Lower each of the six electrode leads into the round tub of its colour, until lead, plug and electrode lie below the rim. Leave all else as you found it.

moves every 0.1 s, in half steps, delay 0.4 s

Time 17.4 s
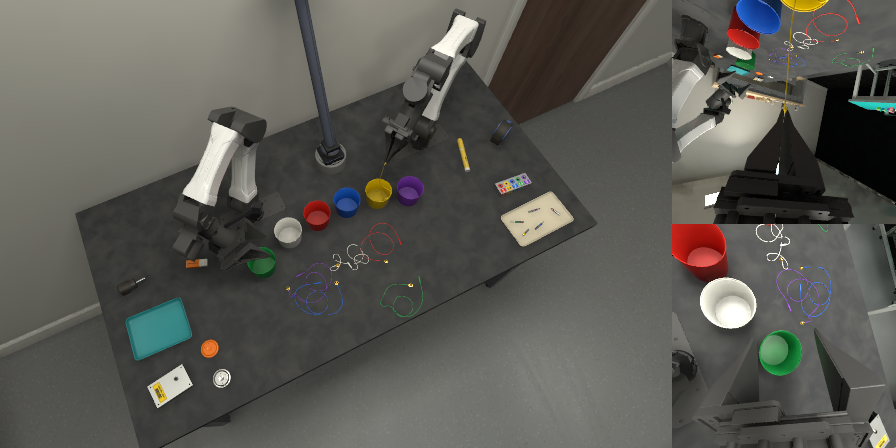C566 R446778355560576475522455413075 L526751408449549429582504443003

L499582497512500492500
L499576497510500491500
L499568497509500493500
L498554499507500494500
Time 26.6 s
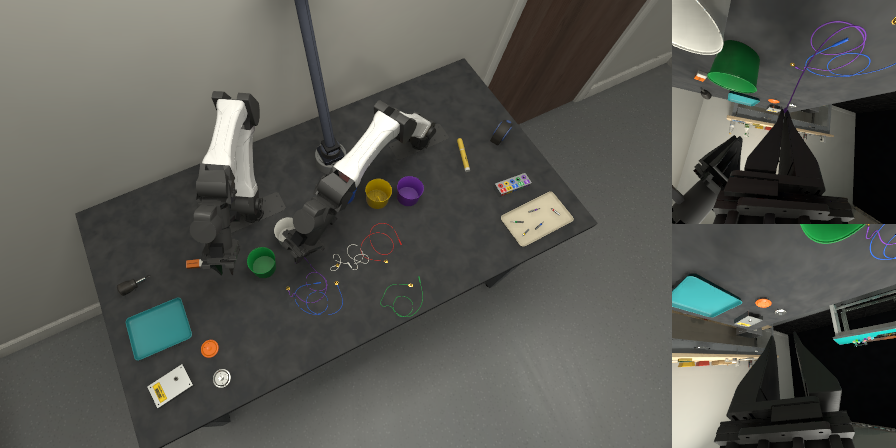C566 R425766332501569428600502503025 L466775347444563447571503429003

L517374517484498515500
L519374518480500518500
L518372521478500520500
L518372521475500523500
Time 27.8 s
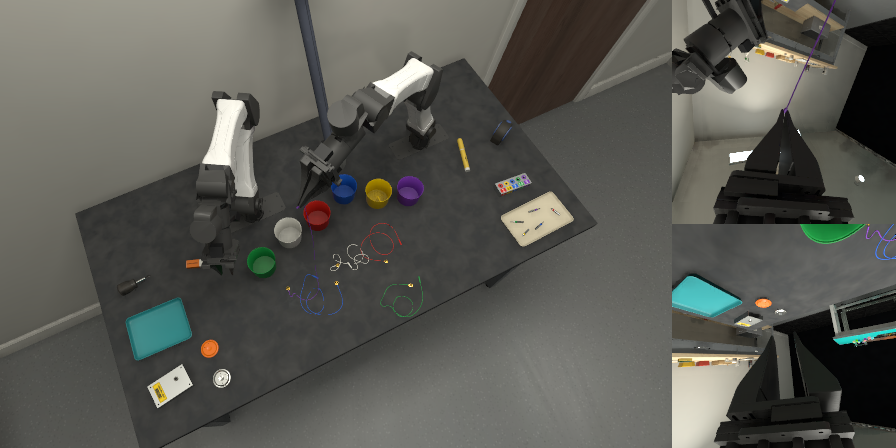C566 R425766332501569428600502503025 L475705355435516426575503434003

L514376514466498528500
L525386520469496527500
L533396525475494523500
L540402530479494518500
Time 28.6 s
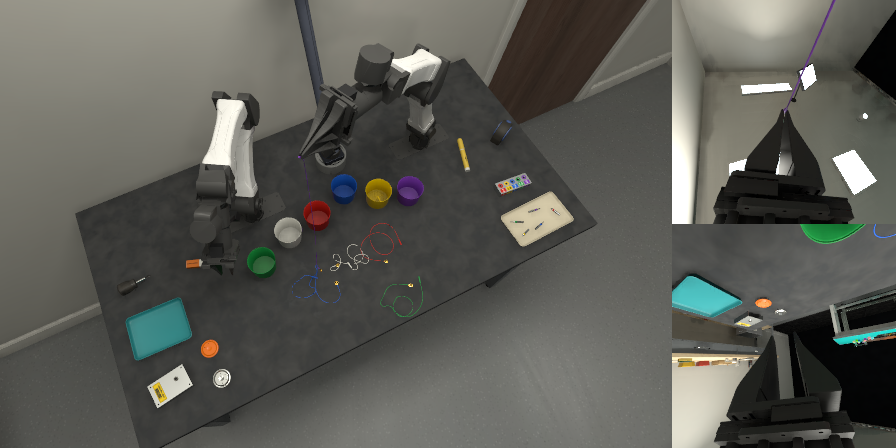C566 R425766332501569428600502503025 L482661361440465428576502435003

L585470559503484499500
L594480564504480500500
L600490569507480498500
L603498572510480497500
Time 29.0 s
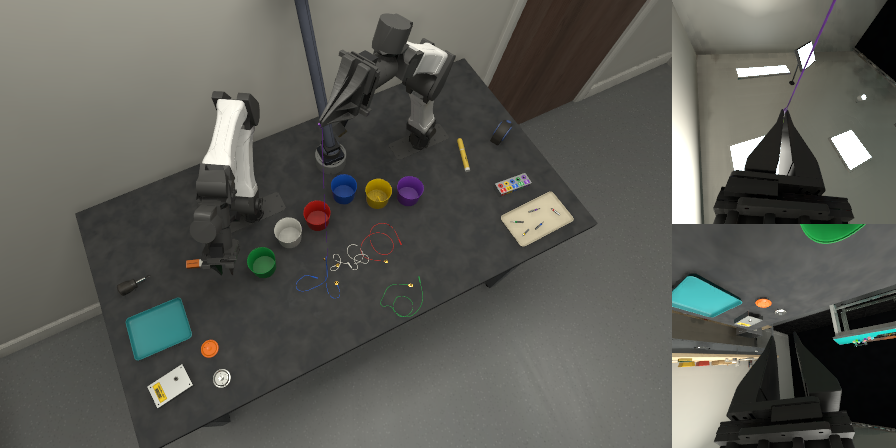C566 R425766332501569428600502503025 L492648369447457427580502440003

L602504571510480497500
L600504571508480496500
L600504571505480498500
L597502572505480498500
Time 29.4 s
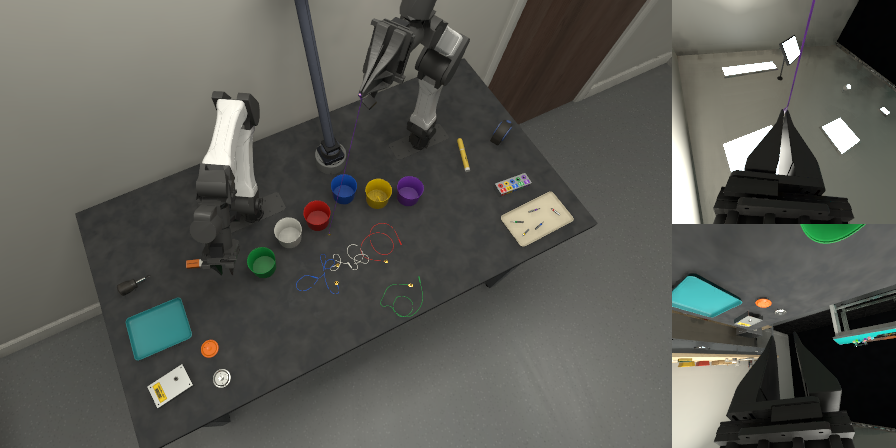C566 R425766332501569428600502503025 L510645380456460420587503451003

L588502567503482499500
L580504559503484499500
L569504551503486499500
L557502542503490499500
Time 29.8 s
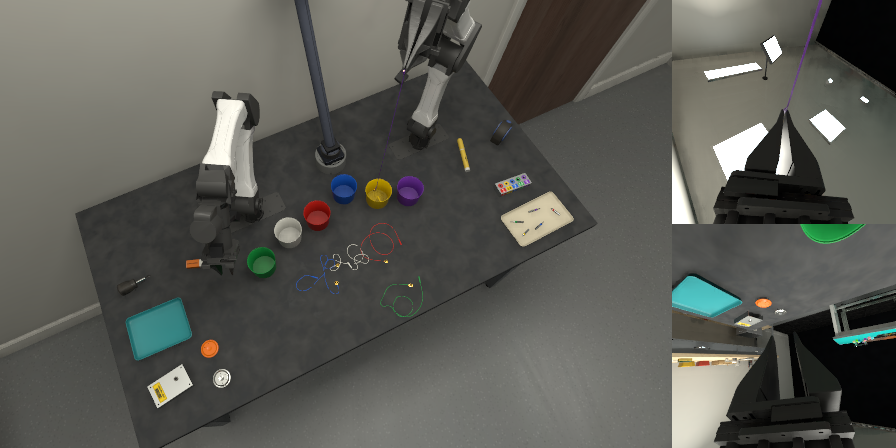C566 R425766332501569428600502503025 L529645394466464413593504463003

L548502537500492500500
L541500532500494500500
L534500530498494499500
L528498527497496501500
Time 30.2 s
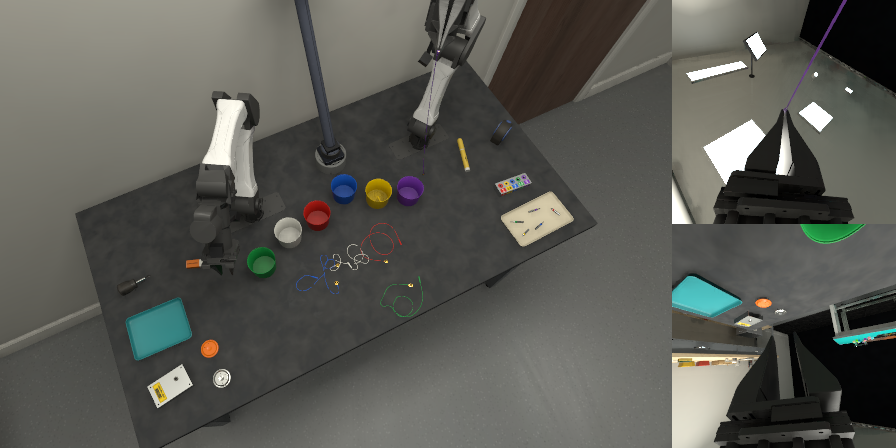C566 R425766332501569428600502503025 L544645404476466409596504473003

L513502516
hold
L497502503
hold
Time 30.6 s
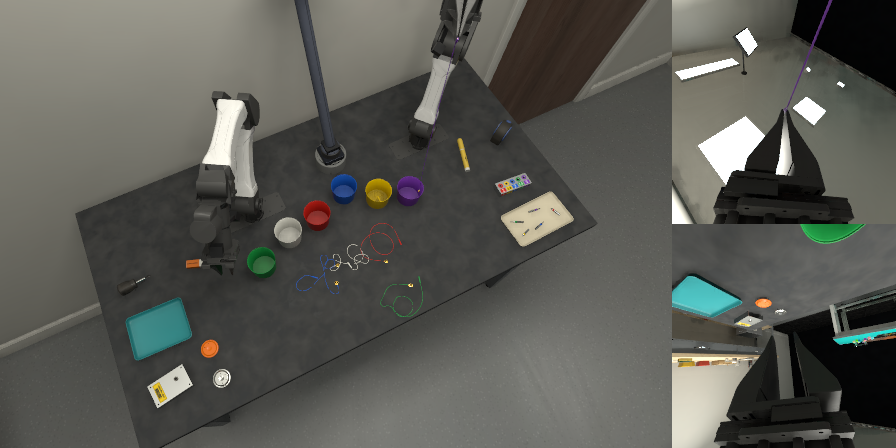C566 R425766332501569428600502503025 L552645410482465408598503479003

hold
hold
hold
hold
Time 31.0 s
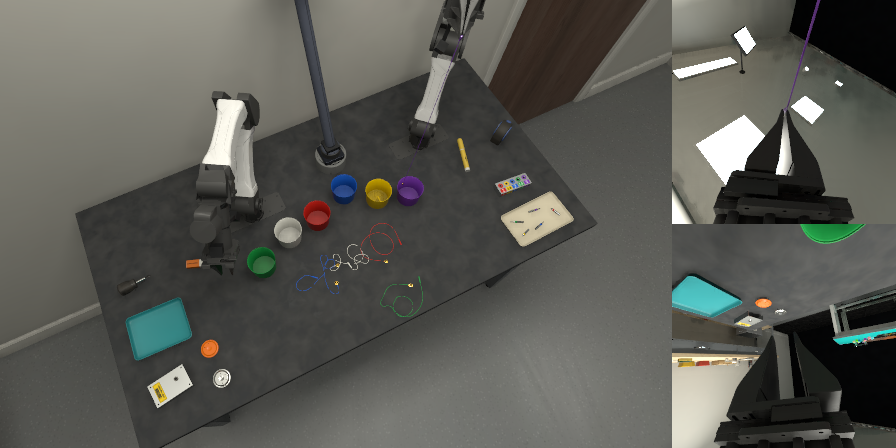C566 R425766332501569428600502503025 L553646411482465408598504480003

hold
hold
hold
hold
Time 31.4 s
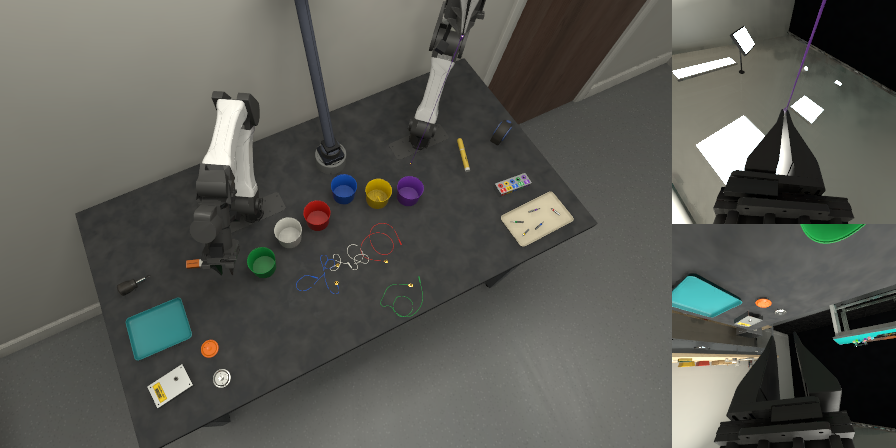C566 R425766332501569428600502503025 L553646411482465408598504479003

hold
hold
L497502501
L497510501503502499500
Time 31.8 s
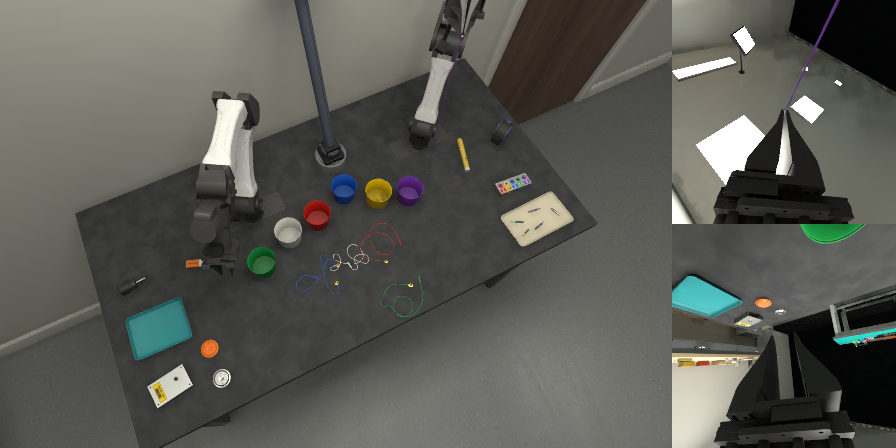C566 R425766332501569428600502503025 L553646411482465408598504479003

L498520499505500498500
L498538499510500497500
L500556500514500497500
L498572499517500495500
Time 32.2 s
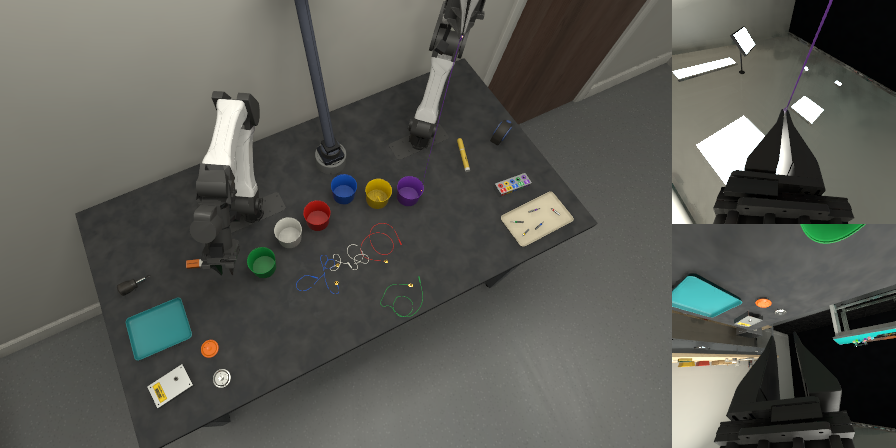C566 R425766332501569428600502503025 L553646411482465408598504479003

L494582498518502496500
L494584498518500496500
L496584499520500497500
L499584497520500497500
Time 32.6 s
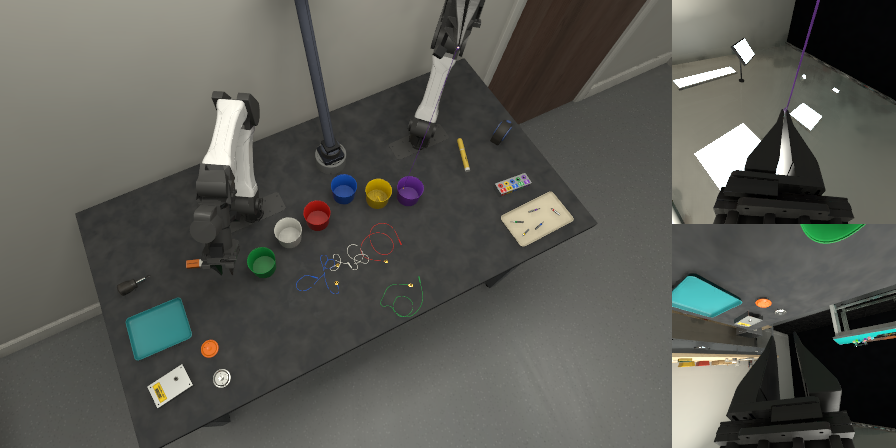C566 R425766332501569428600502503025 L553654411481472406598504479003

L499584497520500497500
L501584496518498496500
L501586496521496495500
L500586496520494497500
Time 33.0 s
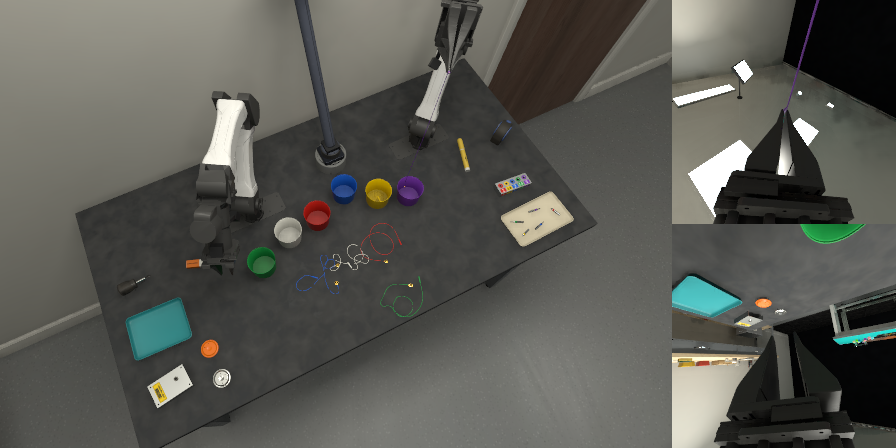C566 R425766332501569428600502503025 L552670411481485403598505480003

L500584496520492497500
L499586497520492497500
L499586497520492497500
L501588498520492497500
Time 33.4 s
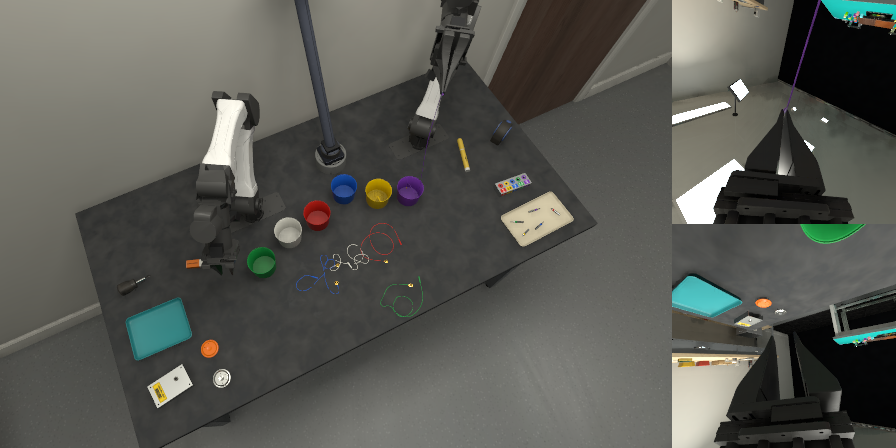C566 R425766332501569428600502503025 L552686410481499402598506481003

L502586501520490497500
L500586500520490497500
L500588500518490498500
L501588498518492498500
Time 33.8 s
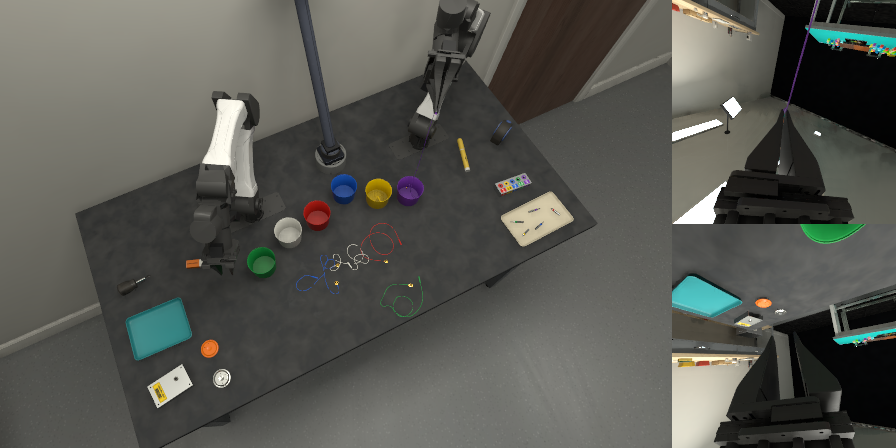C566 R425766332501569428600502503025 L551702410486513402599507487003

L501588498520492499500
L499584497520492499500
L498582499520490499500
L498584499518490498500
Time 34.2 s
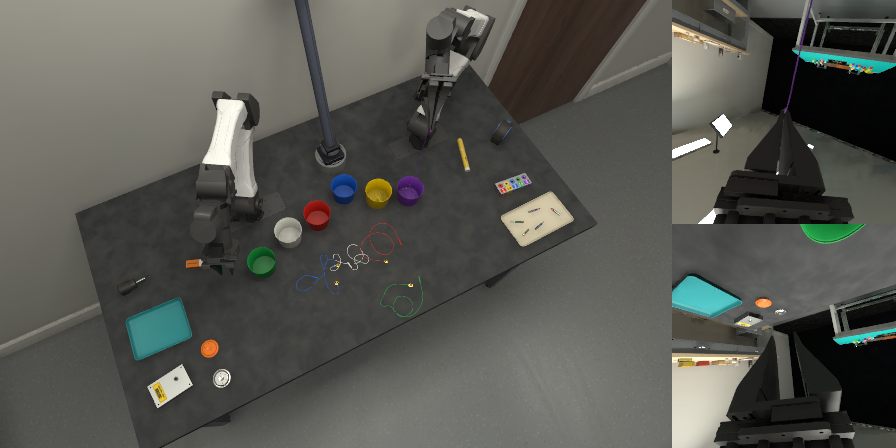C566 R425766332501569428600502503025 L551719410491526404599507493003

L500584500517490500500
L503586499517492500500
L503584499517492500500
L501584498519492501500
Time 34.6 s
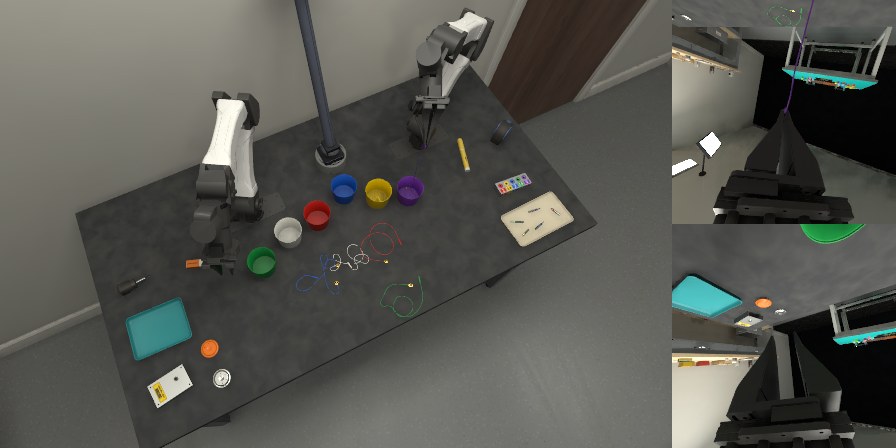C566 R425766332501569428600502503025 L550735410496539408600507498003

L499584497519492501500
L499584497519492501500
L501586498516492502500
L501584498516494502500
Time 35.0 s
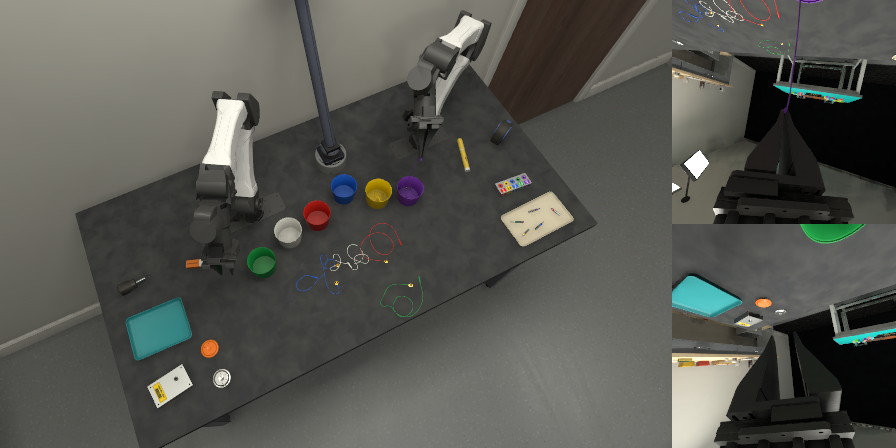C566 R425766332501569428600502503025 L550751410500549413600507504003

L501584498516496502500
L501576498515498501500
L499568497513498500500
L499552497508498501500
